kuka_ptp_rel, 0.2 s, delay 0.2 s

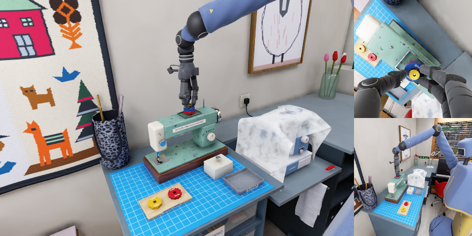R joints 148 -6 -144 89 -26 59 -121, 773 117 1124, 0 1 -100, 66 -75 -1, 27, tips 0 -26 177, 15 24 178, -15 24 178. Torso joints 538. Camera -26 539 1447, 84 -38 -40, -44 -90 -7

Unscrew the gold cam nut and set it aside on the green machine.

PTP_REL {A1 -2.37, A2 2.03, A3 4.40, A4 -0.81, A5 -8.00, A6 -1.88, A7 19.42}
GRIP(27.3)
